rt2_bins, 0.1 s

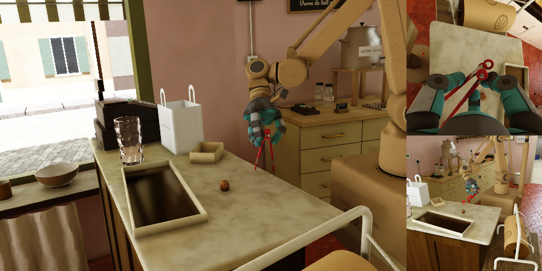R 436 -75 162, 19 61 -77, 97 -23 6, 28, tips 0 -28 119, 19 11 117, -20 11 117. Camera 747 740 410, -17 -95 -26, -98 19 -7

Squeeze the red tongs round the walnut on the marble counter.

0 131 116 137 145 122 116 230 128 128 128 128 128 128 128 128 128
